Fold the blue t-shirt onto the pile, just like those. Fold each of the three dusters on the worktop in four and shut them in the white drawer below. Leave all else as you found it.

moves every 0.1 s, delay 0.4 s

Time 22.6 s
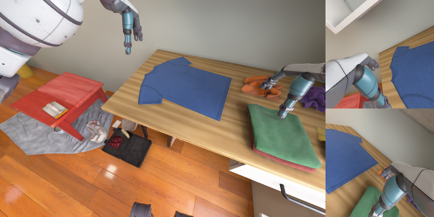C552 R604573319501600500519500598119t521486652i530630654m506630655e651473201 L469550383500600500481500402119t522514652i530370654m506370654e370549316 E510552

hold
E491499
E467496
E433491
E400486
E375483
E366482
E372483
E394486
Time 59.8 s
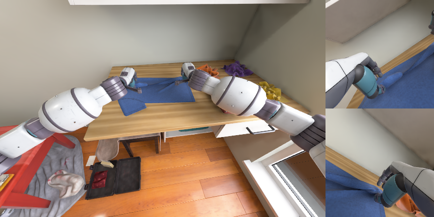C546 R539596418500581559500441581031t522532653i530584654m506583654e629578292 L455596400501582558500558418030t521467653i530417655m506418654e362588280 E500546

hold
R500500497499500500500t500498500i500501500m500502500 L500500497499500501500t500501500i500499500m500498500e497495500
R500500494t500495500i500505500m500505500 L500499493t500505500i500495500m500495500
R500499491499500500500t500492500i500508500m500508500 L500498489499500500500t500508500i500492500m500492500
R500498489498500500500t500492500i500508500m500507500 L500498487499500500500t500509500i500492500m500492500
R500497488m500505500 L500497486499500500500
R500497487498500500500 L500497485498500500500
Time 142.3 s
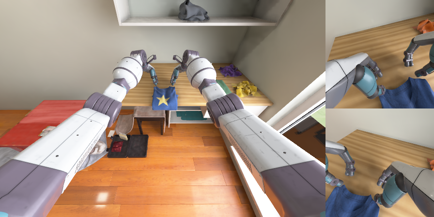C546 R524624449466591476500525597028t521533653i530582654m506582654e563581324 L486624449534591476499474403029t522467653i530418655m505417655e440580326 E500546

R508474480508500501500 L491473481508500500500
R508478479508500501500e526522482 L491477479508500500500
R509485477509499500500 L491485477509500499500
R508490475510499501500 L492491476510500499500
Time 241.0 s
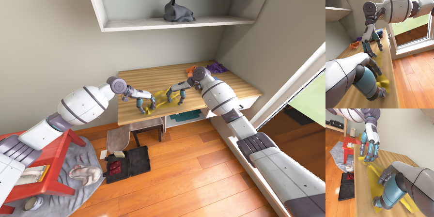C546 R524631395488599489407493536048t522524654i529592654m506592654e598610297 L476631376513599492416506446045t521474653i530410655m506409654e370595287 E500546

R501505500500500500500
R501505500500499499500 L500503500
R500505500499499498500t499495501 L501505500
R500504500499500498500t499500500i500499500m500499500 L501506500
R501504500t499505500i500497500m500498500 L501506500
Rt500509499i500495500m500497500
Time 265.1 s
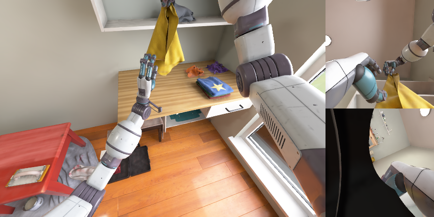C546 R503502397465584541409480463000t520543654i529559654m505558653e579546329 L491556377533444576516583554061t521483653i530402654m506402655e422646261 E500546

hold
hold
R500500500
hold
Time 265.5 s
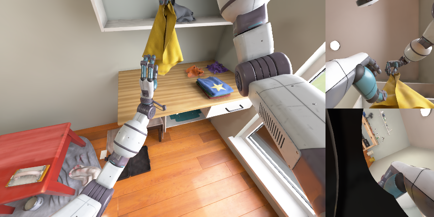C546 R502501396465584541409481462000t520543654i529559654m505558653e578546329 L491556378525438574520578559061t521483653i530402654m506402655e429647262 E500546

hold
hold
hold
hold
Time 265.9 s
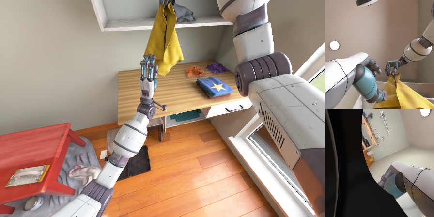C546 R502501396465584541409481462000t520543654i529559654m505558653e578546329 L491556378525438575520579559061t521483653i530402654m506402655e429647262 E500546

hold
hold
hold
hold
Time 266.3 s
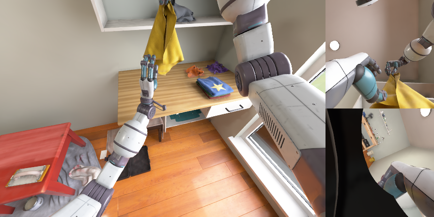C546 R502501396465584541409481462000t520543654i529559654m505558653e578546329 L491556378525438575520579559061t521483653i530402654m506402655e429647262 E500546

hold
hold
hold
hold
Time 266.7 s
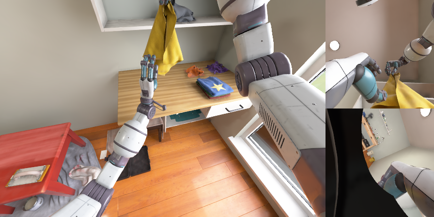C546 R502501396465584541409481462000t520543654i529559654m505558653e578546329 L491556378525438575520579559061t521483653i530402654m506402655e429647262 E500546

hold
hold
hold
hold
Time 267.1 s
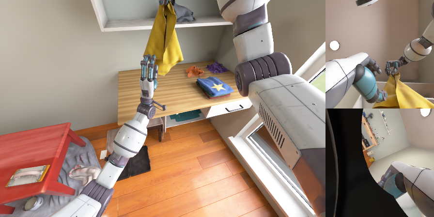C546 R502501396465584541409481462000t520543654i529559654m505558653e578546329 L491556378525438575520579559061t521483653i530402654m506402655e429647262 E500546

hold
hold
hold
hold
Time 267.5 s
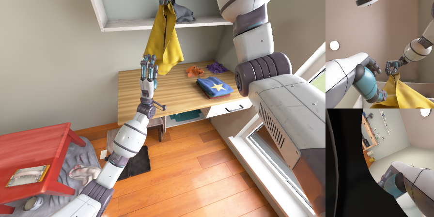C546 R502501396465584541409481462000t520543654i529559654m505558653e578546329 L491556378525438575520579559061t521483653i530402654m506402655e429647262 E500546

hold
hold
hold
hold
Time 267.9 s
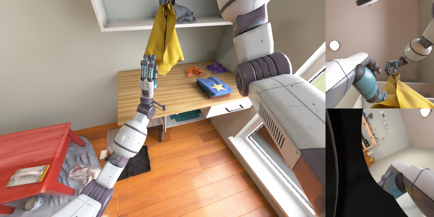C546 R502501396465584541409481462000t520543654i529559654m505558653e578546329 L491556378525438575520579559061t521483653i530402654m506402655e429647262 E500546

hold
hold
L501501505500499500500
L502502510500497500500
L502502513500496500500
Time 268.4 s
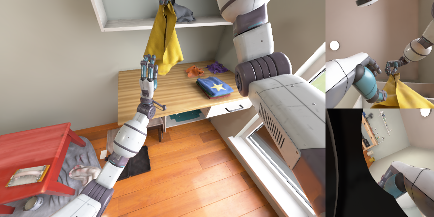C546 R502501396465584541409481462000t520543654i529559654m505558653e578546329 L491556378525438575520579559061t521483653i530402654m506402655e429647262 E500546

L503502514500496500500
L503502515499496500500
L503502516499496500500
L502501516500495500500
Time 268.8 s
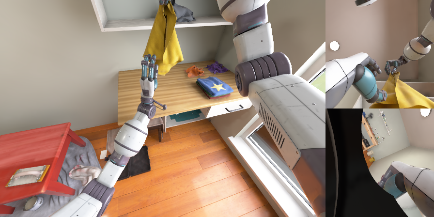C546 R502501396465584541409481462000t520543654i529559654m505558653e578546330 L491556380524438575518579559061t521483653i530402654m506402655e431646263 E500546

L503500515500495500500
L503499515499496500500
L503497514499497500500
L502494512
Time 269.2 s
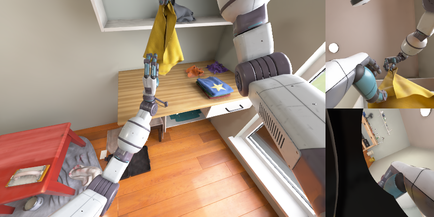C546 R502501396465584541409481462000t520543654i529559654m505558653e578546329 L492557386519438576515579560061t521483653i530402654m506402655e435645266 E500546

L502494511500498500500
L501493510
L502492508
L501495505499499500500
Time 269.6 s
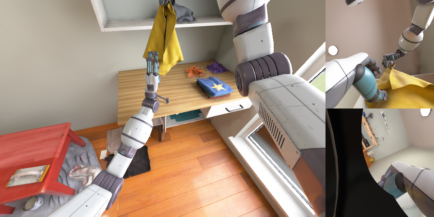C546 R502501396465584541409481462000t520543654i529559654m505558653e578546329 L493556392514438577511579561061t521483653i530402654m506402655e440643271 E500546

hold
hold
hold
hold
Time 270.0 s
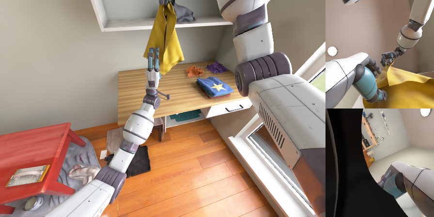C546 R502501396465584541409481462000t520543654i529559654m505558653e578546329 L494553396513438577510578561061t521483653i530402654m506402655e442641275 E500546

hold
hold
hold
hold
